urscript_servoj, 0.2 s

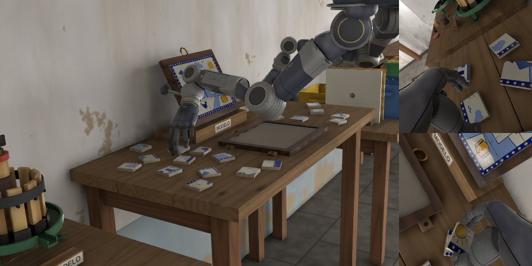R joints 50 60 -76 81 59 -73 -3, 544 -240 69, -20 -11 -97, 86 45 -23, 50, tips 15 11 124, 23 76 125, 6 76 126, -10 42 56, -22 42 51. L joints 18 53 -40 50 -5 -108 107, 575 341 44, 0 1 -100, 23 -97 -1, 68, tips 15 -5 124, 24 -88 125, 6 -89 125, -10 -41 67, -21 -39 60. Torso joints 635. Base. Camera -366 1534 522, 56 -78 -27, -82 -57 -5
servoj([0.8797, 1.0501, -1.3337, 1.4058, 1.0361, -1.2742, -0.0581]) # right
rq_move(123) # right
set_thumb([0.015, 0.011, 0.124]) # right
set_index([0.023, 0.076, 0.125]) # right
set_middle([0.006, 0.076, 0.126]) # right
set_ring([-0.010, 0.042, 0.056]) # right
set_little([-0.022, 0.042, 0.051]) # right
servoj([0.3166, 0.9163, -0.6904, 0.8759, -0.0932, -1.8897, 1.8675]) # left
rq_move(74) # left
set_thumb([0.015, -0.005, 0.124]) # left
set_index([0.024, -0.088, 0.125]) # left
set_middle([0.006, -0.089, 0.125]) # left
set_ring([-0.010, -0.041, 0.067]) # left
set_little([-0.021, -0.039, 0.060]) # left
set_torso([0.635])
set_base([0.000, 0.000, 0.0000])

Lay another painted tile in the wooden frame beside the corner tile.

servoj([0.8218, 1.0460, -1.3432, 1.4062, 1.1753, -1.2573, -0.3771]) # right
rq_move(163) # right
set_thumb([0.017, 0.037, 0.120]) # right
set_index([0.022, 0.065, 0.124]) # right
set_middle([0.006, 0.064, 0.122]) # right
set_ring([-0.010, 0.043, 0.056]) # right
set_little([-0.021, 0.041, 0.052]) # right
servoj([0.3172, 0.9168, -0.6903, 0.8774, -0.0930, -1.8911, 1.8666]) # left
set_thumb([0.015, -0.005, 0.125]) # left
set_index([0.024, -0.089, 0.125]) # left
set_little([-0.020, -0.039, 0.060]) # left
set_base([0.000, 0.000, -0.0001])
